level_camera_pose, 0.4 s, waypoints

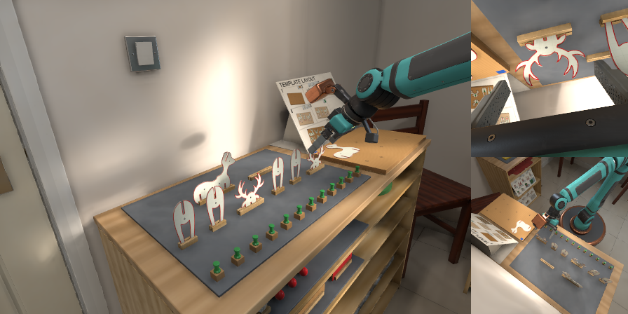R 252 276 795, -44 77 47, -73 0 -68, 110. Base. Camera 377, -2 35 94, 100 6 0
R563569449456577547427500432110 B500500500

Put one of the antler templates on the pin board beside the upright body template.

R560575453456577547427500432110
